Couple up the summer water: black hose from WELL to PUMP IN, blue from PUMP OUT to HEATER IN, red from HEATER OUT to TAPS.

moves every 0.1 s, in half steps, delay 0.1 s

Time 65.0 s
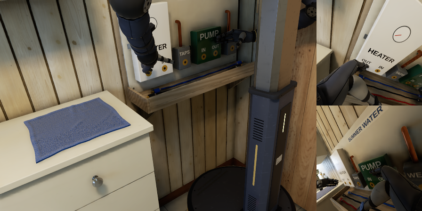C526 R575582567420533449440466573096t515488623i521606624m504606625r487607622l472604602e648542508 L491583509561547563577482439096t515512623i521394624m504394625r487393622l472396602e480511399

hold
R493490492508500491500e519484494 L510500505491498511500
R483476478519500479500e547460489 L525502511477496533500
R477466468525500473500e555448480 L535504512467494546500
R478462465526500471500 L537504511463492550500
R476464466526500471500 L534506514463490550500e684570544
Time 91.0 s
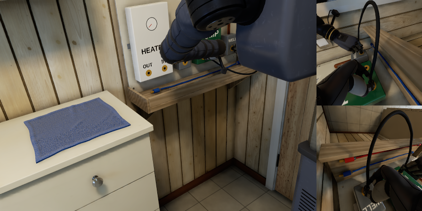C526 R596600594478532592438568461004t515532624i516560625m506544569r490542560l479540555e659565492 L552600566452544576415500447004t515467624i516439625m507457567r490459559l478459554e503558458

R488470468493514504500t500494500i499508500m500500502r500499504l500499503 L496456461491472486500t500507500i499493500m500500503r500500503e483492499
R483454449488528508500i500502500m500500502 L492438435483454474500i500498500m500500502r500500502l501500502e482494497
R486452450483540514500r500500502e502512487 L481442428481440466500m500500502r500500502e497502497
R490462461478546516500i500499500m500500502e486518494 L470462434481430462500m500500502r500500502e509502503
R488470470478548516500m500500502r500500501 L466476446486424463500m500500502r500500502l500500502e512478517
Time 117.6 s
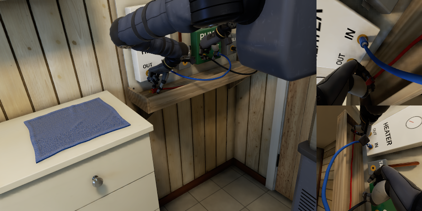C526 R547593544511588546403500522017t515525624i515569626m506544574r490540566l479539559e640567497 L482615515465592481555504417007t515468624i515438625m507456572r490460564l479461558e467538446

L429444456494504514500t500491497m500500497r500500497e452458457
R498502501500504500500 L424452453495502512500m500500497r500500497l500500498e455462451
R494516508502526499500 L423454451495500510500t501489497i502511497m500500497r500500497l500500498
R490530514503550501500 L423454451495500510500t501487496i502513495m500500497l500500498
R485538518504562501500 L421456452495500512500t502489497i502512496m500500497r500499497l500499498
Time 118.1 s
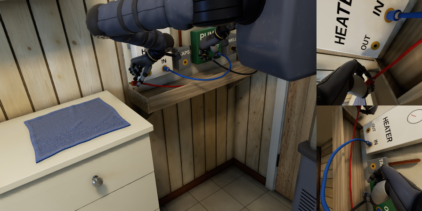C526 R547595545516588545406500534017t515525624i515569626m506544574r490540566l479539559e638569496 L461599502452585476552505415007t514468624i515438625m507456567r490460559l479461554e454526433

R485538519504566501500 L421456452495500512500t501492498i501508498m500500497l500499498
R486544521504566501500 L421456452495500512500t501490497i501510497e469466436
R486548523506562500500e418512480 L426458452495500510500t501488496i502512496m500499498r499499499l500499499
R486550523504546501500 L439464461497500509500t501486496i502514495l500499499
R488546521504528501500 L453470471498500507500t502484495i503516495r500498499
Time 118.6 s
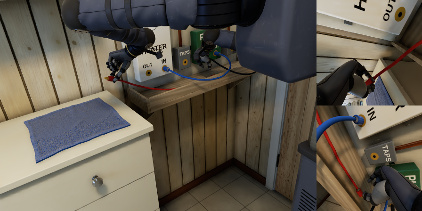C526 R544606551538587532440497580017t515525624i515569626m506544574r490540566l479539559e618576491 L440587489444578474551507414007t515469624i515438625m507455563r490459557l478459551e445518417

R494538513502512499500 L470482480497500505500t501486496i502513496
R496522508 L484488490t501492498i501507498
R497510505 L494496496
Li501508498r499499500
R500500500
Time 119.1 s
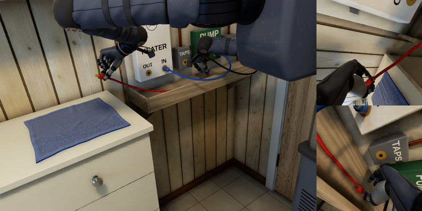C526 R543613553541586529447497584017t515525624i515569626m506544574r490540566l479539559e611576489 L434584486442576473551508414008t514469624i515437625m507455563r490457556l478459551e443516410

hold
R502502499500502500500
R503516497500504500500
R502530493500506500500
R500538494
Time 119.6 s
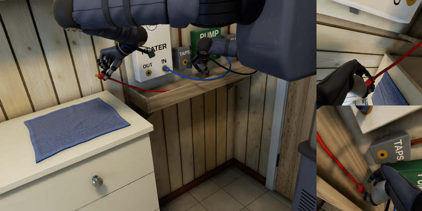C526 R543616553541586528448497585017t515525624i515569626m506544574r490540566l479539559e611576489 L434584486442576473551508414008t514469624i515437625m507455563r490457556l478459551e443516410

R499536498t500504500i500495500
R500524500t500505500i500494500
R500512500i500494500
R500504500t500504500i501493500
Rt500504500i501493500
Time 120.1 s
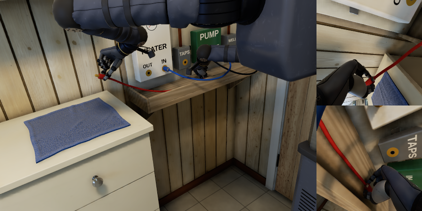C526 R543622552542586528449496586010t515529624i515563626m506544574r490540566l479539559e610578486 L434584486442576473551508414008t514469624i515437625m507455563r490457556l478459551e443516410

Rt501503499i501495498
Rt502510497i502489496m500500498r500500498l500500499
R502496499t502514495i502486494m500500497r500500497l501500497 L503500497
R501472491501494502500t501511497i501490497 L517498474497504499500
R503442482503486501500t501509498i501492498m500500497r500500497l501501497 L533498445497506497500
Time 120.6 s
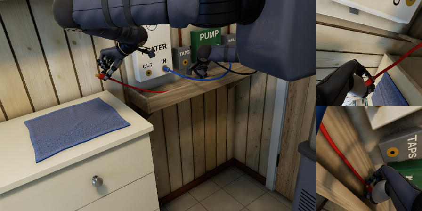C526 R543622552542586528449497586007t515530624i516560625m506544572r490540564l479539557e610578486 L434584485442576473550508414008t514469624i515437625m507455563r490457556l478459551e443516409

R509412470504482501500m500500497r500500497l501501498 L550496419496510495500
R521392460505482496500m500500497l500500498e545490521 L558496408496512493500
R535390451505484490500t501511497i502489496m500500497r500500497l500500498e543484524 L553496416496512493500t501491498i502510497
R547400445505484482500t501513496i502487495m500500497l500500498 L546498433496514493500t501489497i502512496
R549422436501472479500t501515496i502485495m500500497r500501497l500501498 L554506458493526490500t500487496i502514495
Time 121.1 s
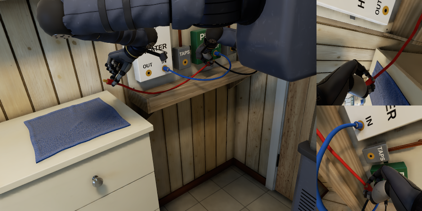C526 R548597542540583538436495577007t515530624i516560625m506544568r491540560l479540554e620576490 L447583464443578476541503409008t515469624i516438625m507455563r490457556l478459551e441517393

R542444428498456480500t501517495i502484495m500500497l500501498 L567516479490540489500t500492498i501508498
R524478431493442483500t502519494i503482494m500500497 L575522503487552487500i501508498
R505506444489434485500t502520494i504481493r499501499l500501499 L576526528486560488500e500498513
R485522465487432485500t501519494m500501498l500501499 L575528551484566490500t501491498i502510497e498492540
R470526486489432485500i503480492r499501499 L571528570483568493500t501489497i502512496e499490563
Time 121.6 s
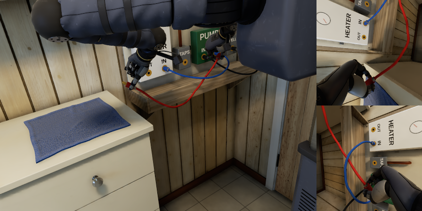C526 R554589526531579553408510538006t517531624i517561626m507544564r490541557l478541552e635574492 L466588465444582492498490401008t515469624i515437625m507455563r490457556l478459551e441517387

R461526502491432484500e513484513 L567526584481568493500t501487496i502514495e505486580
R454526515493432483500e495466531 L563524591480568496500t501485496i502515495e512480595
R447526530493436483500r500501499 L551524601480564496500t501483494i503517494e522472608
R443524546493442483500 L537524614479558494500t501481493i503518493e533468615
R439520559493450485500 L515522623479548494500e544472616
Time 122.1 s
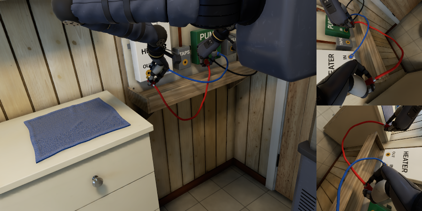C526 R543595529511580559404525484007t517531624i515561626m507545563r490542556l478542551e637566499 L481595486447584509446475420007t515468624i515438625m507455563r490457556l478459551e444512410

R440516570496460489500 L496518623482540495500
R450512560499470492500 L489514602486530496500t502482494
R462508546500478494500 L491510576491520497500
R477504526501486496500t499518494r500501500 L496508545493514498500
R488500514499492498500 L499504523496508499500
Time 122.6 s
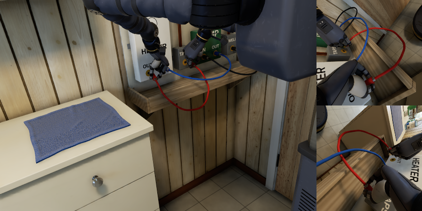C526 R528600545499581558419534452007t516531624i515561626m507545563r490543556l478542551e621558505 L482600516454588512422466447007t514468624i515438625m507455563r490457556l478459551e455510435

R496500506 L499500509t502485496i503515495
Lt501491498i502510497
Lt501493498i501508498
Lt501492498
hold
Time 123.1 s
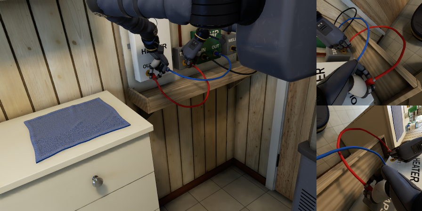C526 R527600546498582558420534450007t515531624i515561626m507545563r490543556l478542551e619557505 L481601518454588512421466450008t514469624i516438625m507455563r490457556l478459551e457512438

hold
hold
R496504508 L496502506
R492506515 L491506511
R494504513 L488508514
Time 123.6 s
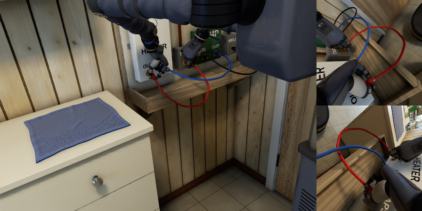C526 R527600547498582558420534450007t515531624i515561626m507545563r490543556l478542551e618557505 L481601519454588512421466450008t515469624i515438625m507455563r490457556l478459551e457512438

L488508514
R499498503 L491504511
R497498503 L496500508
R496496506 L498494507505502503500e504490505
R495496504503498501500 L500492506508504506500t500490497e499488498
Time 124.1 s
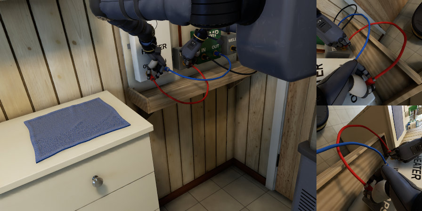C526 R526601549498582558420534450007t515531624i515561626m507545563r490543556l478542551e616556505 L479602522454588512421466450008t515469624i515438625m507455563r490457556l478459551e458515439

R497494503505496503500 L501488504516506510500t499488497i502511497e496482495
R498492501505494503500 L504490499521506512500t499492498i501508498e489490485
R497490499505494503500 L506486498523508514500e485500480
R496490501505496503500 L506486500521508512500t500490497i502511496e484506478
L503492501513506508500t500488497i502513496e493504490
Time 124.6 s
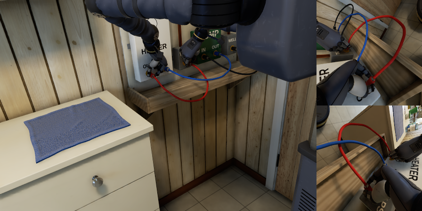C526 R525599550495579560422534448007t515531624i515561626m507545563r490543556l478542551e617556505 L479600523448581526421466449008t515469624i515438625m507455563r490457556l478459551e456512437

R499496503503498501500 Lt500490497i501510497
R499498503 Lt500491497i501509497
R499498503501500502500 L501498502t500489497i501511497
Lt500487496i502513496
Lt500484495i502515495
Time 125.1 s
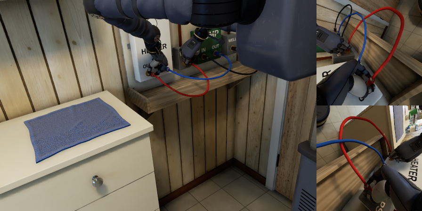C526 R525599550493579561422534448007t516531624i515560626m507545563r490543556l478542551e617556505 L479599523446578532421466449008t515469624i515438625m507455563r490457556l478459551e455513435

Lt501483495i503516494
Rt501526490i505474488 L499500503t501476491i504523490
R497498505t501531486i506469484 L494500506t503469487i506530486
R494498508500500500500t502533486i507467484 L490500509t503468486i506530485
R493496511 L489500512i506530485
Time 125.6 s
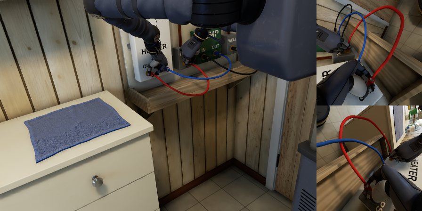C526 R525599550493579561422534448006t516531624i516560625m507545563r490543556l478542551e617556505 L479599523446578532421466449006t515468624i515439625m507455563r490457556l478459551e455513436

R492496515 L488500514
R491498518502500499500 L486500515
R493498517 L487500513
R496500508 L492500507
R499498504 L495498504
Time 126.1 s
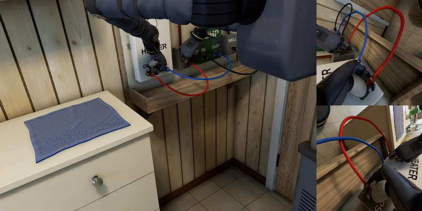C526 R524599551494579561422535447006t516531624i516560626m507545563r490543556l478542551e615555506 L478599525446578532421466449006t516468624i516439625m507455563r490457556l478459551e456513436

L495500504
hold
hold
hold
R499498504t500526490i505474489 L495500504t501476491i504524490
R501498502t500509497i502491497 L496500501t500492498i501509498
